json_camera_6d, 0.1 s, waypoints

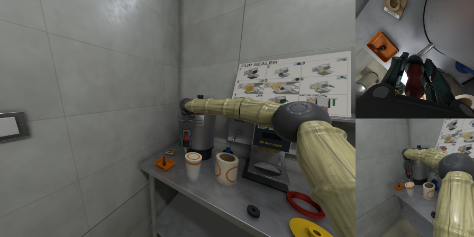R 53 145 762, 0 98 22, 100 1 -5, 41. Base. Camera 477, 0 -98 -22
{"arm": {"position": [0.053, 0.145, 0.762], "rotation": [0.050, -0.219, 0.974, 0.999, 0.011, -0.049], "gripper": 0.041}, "base": [0.000, 0.000, 0.000]}

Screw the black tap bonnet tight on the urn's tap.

{"arm": {"position": [0.054, 0.145, 0.760], "rotation": [0.053, -0.217, 0.975, 0.999, 0.005, -0.053], "gripper": 0.031}, "base": [0.001, 0.000, 0.000]}
